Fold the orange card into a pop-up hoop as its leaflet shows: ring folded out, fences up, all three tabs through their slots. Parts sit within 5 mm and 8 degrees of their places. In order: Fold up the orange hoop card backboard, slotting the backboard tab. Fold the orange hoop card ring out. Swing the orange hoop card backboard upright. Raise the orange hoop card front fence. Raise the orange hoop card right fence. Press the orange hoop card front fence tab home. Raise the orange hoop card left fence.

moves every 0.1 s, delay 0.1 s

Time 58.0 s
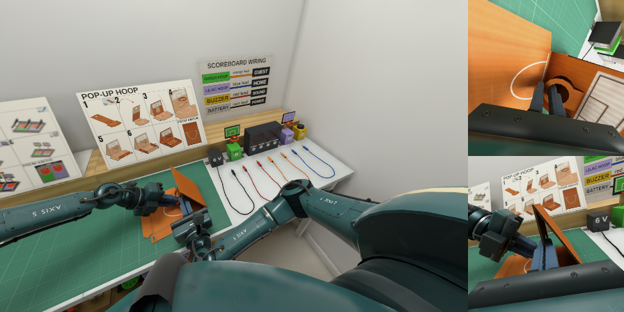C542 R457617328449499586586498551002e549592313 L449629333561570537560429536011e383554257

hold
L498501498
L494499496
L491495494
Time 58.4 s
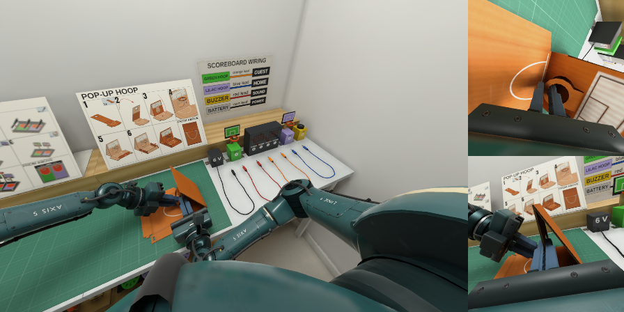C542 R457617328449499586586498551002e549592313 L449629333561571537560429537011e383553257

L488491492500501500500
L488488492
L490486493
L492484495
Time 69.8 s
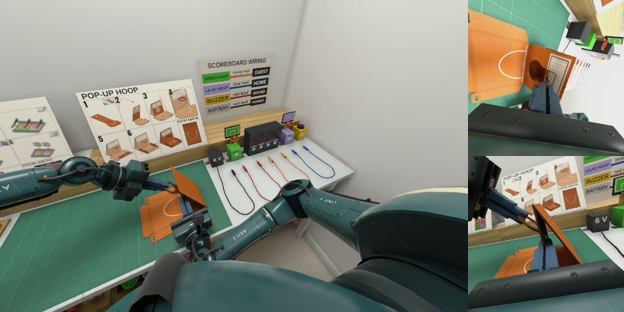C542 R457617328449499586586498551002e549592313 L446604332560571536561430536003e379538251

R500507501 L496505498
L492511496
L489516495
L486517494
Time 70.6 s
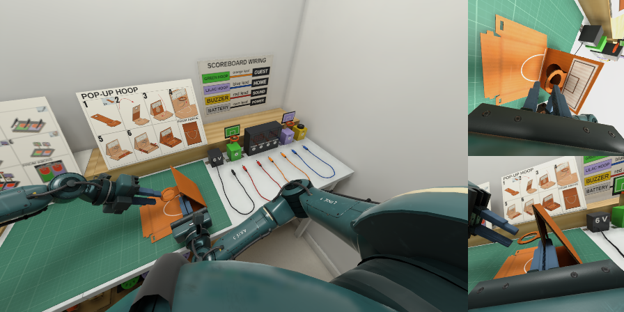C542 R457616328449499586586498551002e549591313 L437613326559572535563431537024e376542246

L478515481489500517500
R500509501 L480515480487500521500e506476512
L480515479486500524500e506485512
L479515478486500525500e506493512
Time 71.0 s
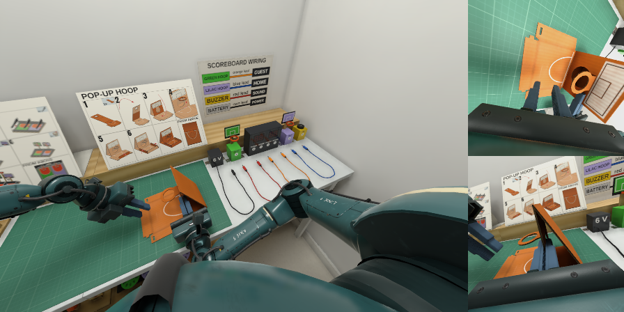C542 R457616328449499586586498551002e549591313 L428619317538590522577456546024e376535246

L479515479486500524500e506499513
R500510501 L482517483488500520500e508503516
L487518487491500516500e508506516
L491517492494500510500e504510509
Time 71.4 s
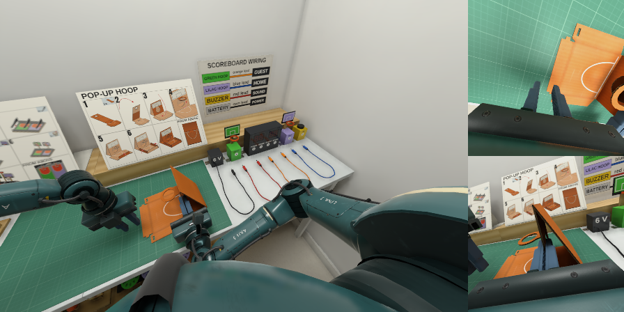C542 R457616328449499586586498551002e549591313 L420626308506600504586492551024e379534252

L496514497497500504500e503511506
L499509500e500507501
Le500503500
hold
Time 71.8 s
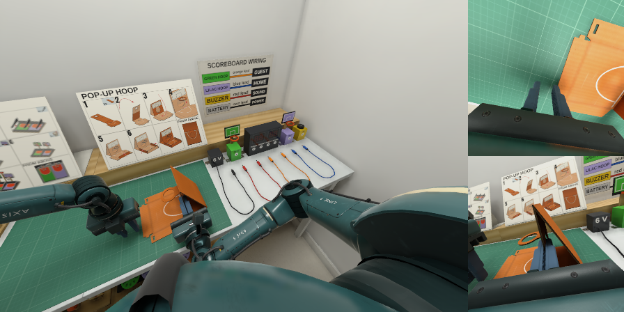C542 R457617328449499586586498551002e549592313 L418631306500600500586500551024e380538255

hold
hold
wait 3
L498502501
hold
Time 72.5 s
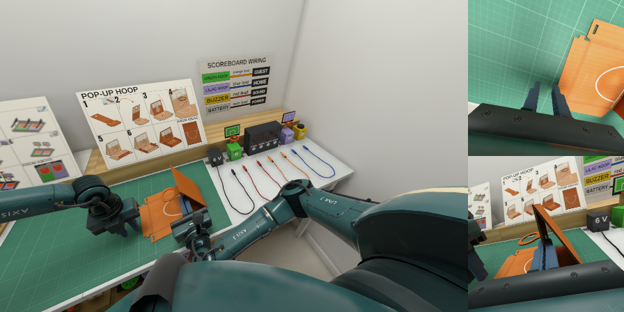C542 R457616328449499586586498551002e549592313 L418631306500600500586500551024e380538255

hold
hold
L501505503500500500476
R500511501 L502510505500501500500
L502511505
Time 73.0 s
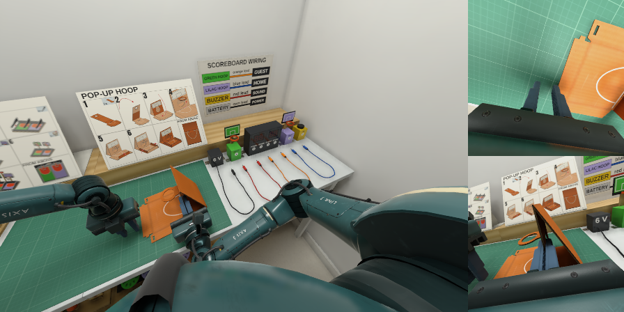C542 R457616328449499586586498551002e549592313 L418632307500600500586500551022e380538255

L502510504
L501509503
L501507502
L502504502
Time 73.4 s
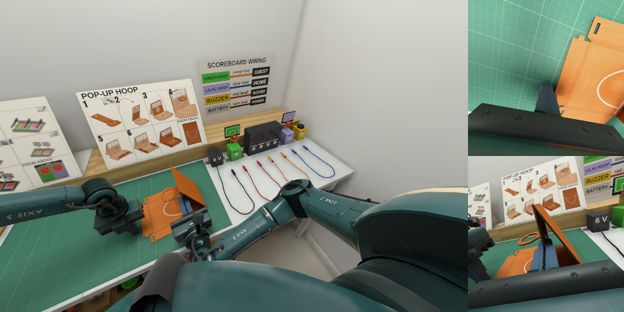C542 R457616328449499586586498551002e549592313 L419636308500600500586500550000e382541257

L504504503
L507504505
L510504506
L510504506
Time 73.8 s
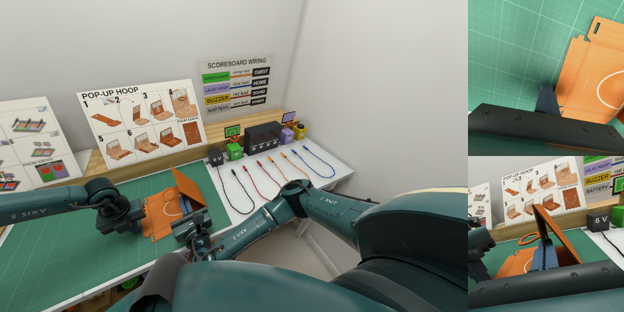C542 R457616328449499586586498551002e549592313 L420636309499600500586501551000e383541259

L509503506
L506500505
L507497505
L507494505
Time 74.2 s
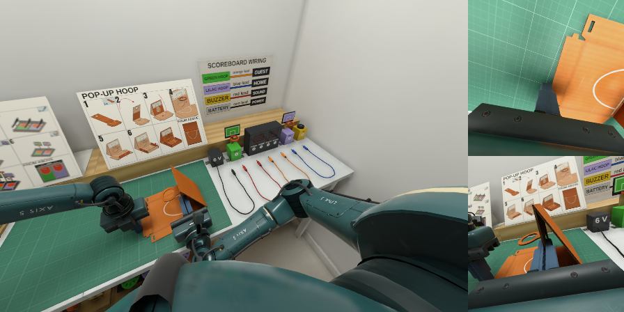C542 R457616328449499586586498551002e549592314 L422636310498600500586502551000e384541260

L508491506
L509491506
L510490507
L512491508
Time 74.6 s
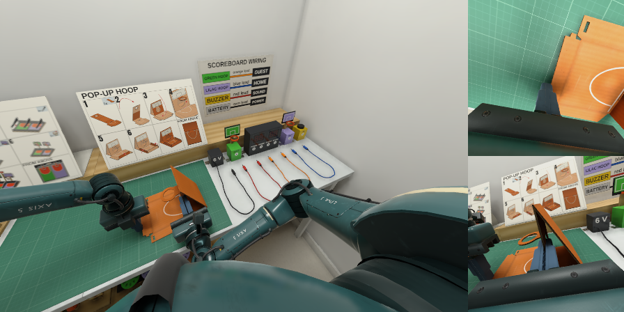C542 R457616328449499586586498551002e549592313 L422633310498600499586502550000e384540260

L513492508
L514496509
L514500509
L513504508
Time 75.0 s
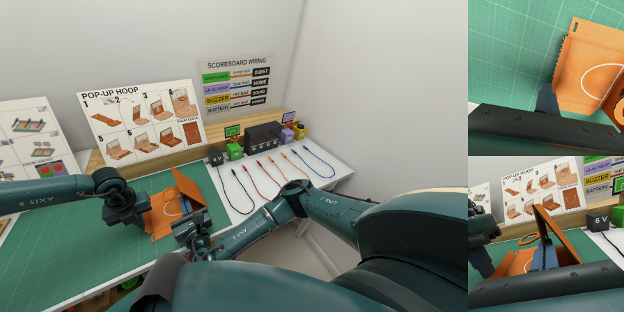C542 R457616328449499586586498551002e549592314 L425629312498600499586502550000e385538262

L510506506
L507506505500500499500
L505505504e505500506
L501499502
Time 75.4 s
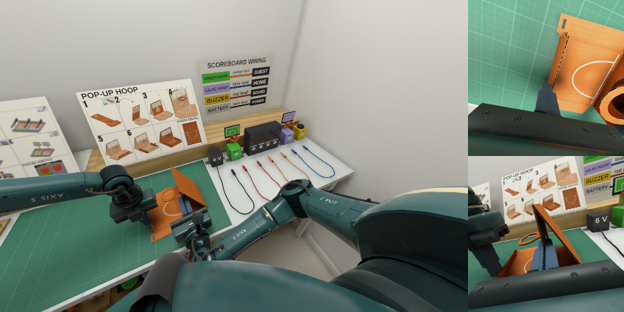C542 R457616328449499586586498551002e549592313 L429630314499600500586501550000e387539265

L498493499
L497488499
L496486499
L497491500
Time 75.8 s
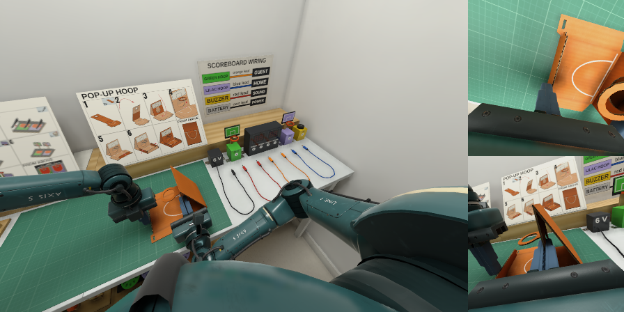C542 R457616328449499586586498551002e549592313 L429628314500600500586500550000e386537264

hold
hold
hold
L498501502495500497540
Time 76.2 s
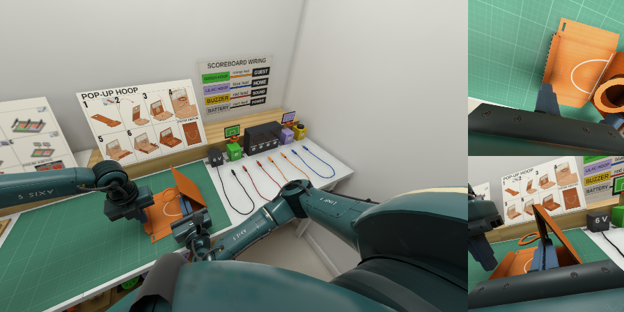C542 R457616328449499586586498551002e549592313 L428625313500600500586500550000e385536263

L497501504489500494540
L497501507483500490540
L496501508478500487534
L496500509476500486500
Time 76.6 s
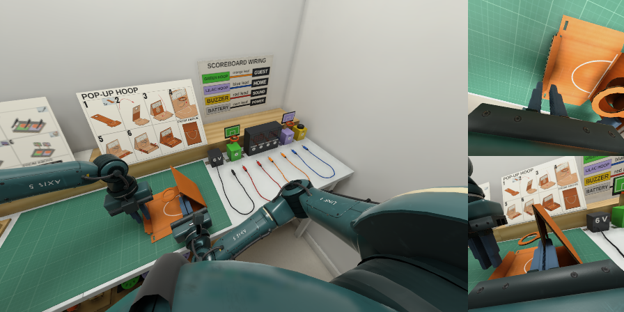C542 R457616328449499586586498551002e549592313 L427625315508599485586500550019e388539265

L497500509477500487500
L497504507482500489500
L497509505488500493500
L498515503495500497500
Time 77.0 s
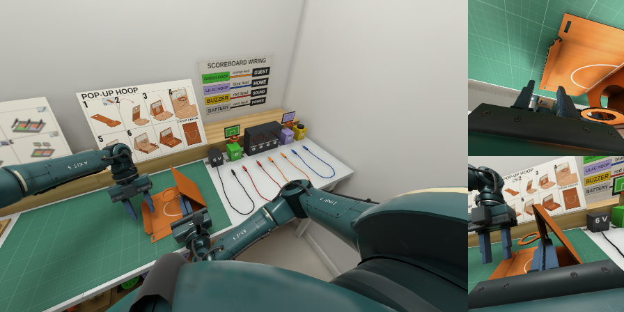C542 R457616328449499586586498551002e549592313 L426625318526585454586500550044e398549275

L500519502499500499500
L499517502
L499512502
L499507501
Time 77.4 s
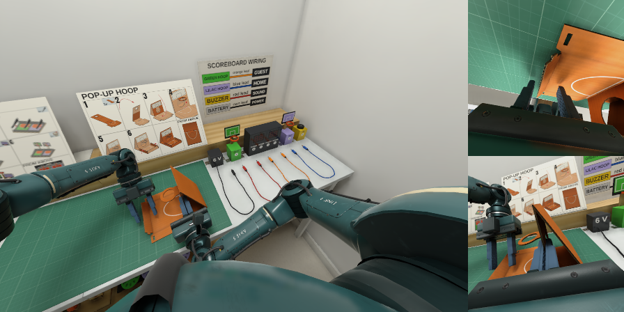C542 R457616328449499586586498551002e549592313 L426632318529582450586500550044e404555278

hold
hold
hold
L500501502500500500460
L501501502500500500460
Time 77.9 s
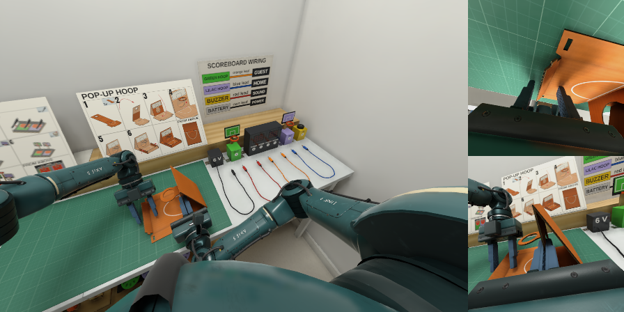C542 R457616328449499586586498551002e549592313 L426633318529582451586500550044e404556278

L501502502500500500460
L501502502
L502503502
L502504502
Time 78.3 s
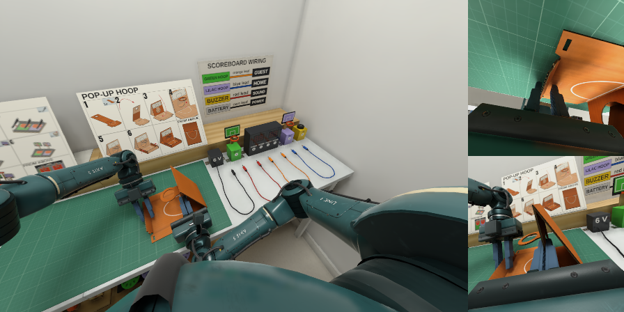C542 R457616328449499586586498551002e549592313 L426633319529582451586500550014e405556279

L501505501
L500508501
L500510501
L500511500
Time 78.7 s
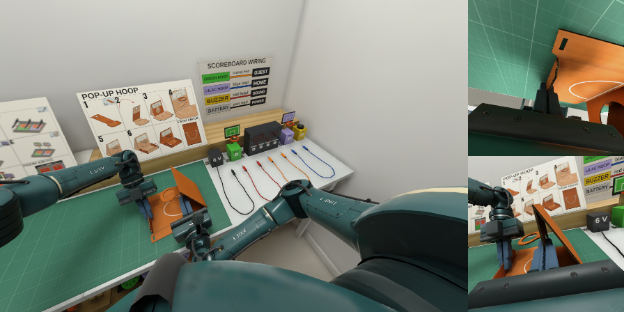C542 R457617328449499586586498551002e548592313 L427633319529582451586500550002e405557279

L499512500
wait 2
R500506501500500498512
R500502500
R502499497
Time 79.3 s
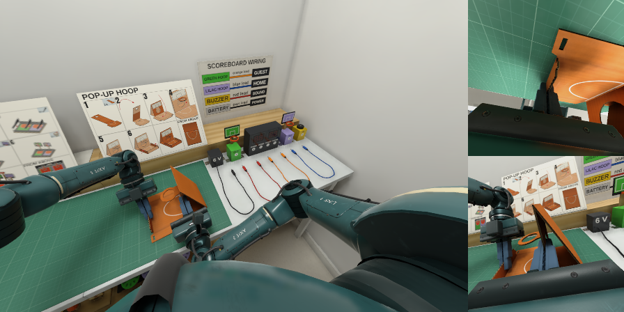C542 R457617328449500586586497551005e549592313 L427633319529582451586500550002e405557279

R504498493
R508501485499500500500
R510501479499498501500e505503497
R507500478498493502500e509499502
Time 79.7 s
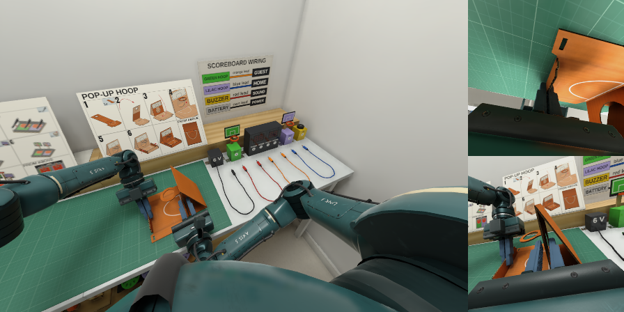C542 R459616324449500586586497551014e550593313 L427633319529582451587500550002e405557279

R501500481497486503500e514493507
R493499484496478504500e518484514
R487498486495472504500e519475519
R484498486495468502500e517470521
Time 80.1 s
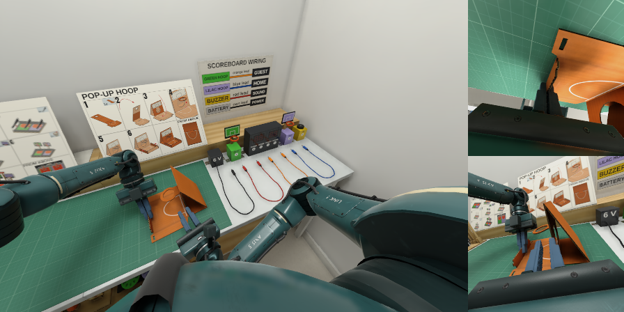C542 R461616315432501574574503568014e556589316 L427633319529582451587500550002e405557279

R483499485496467500500e514466522
R483500485497467496500e508464521
R484501485498468493500e502462519
R485503485500468489500
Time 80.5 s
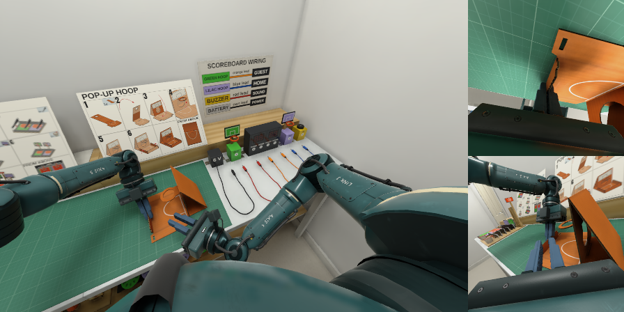C542 R454615308406505534534507594014e561575325 L427633319529582451587500550002e405557279

R486505486502469486500
R487507487503472483500e493471510
R489508487504474480500e490477507
R491509489506475478500e483474507
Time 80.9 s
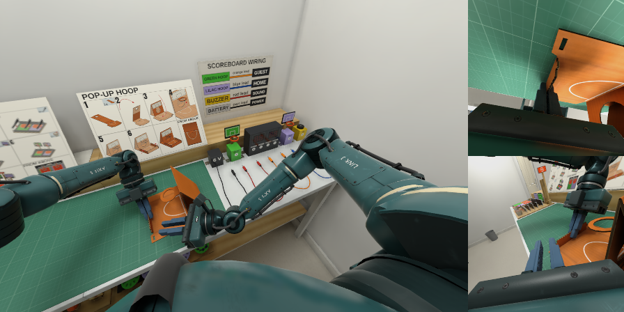C542 R449617301404525491491503600014e559561331 L427634319529582451587500550002e405557279

R492511490508477476500e478481504
R493512492510481474500e470477503
R495512492511483474500
R495514496513487472500
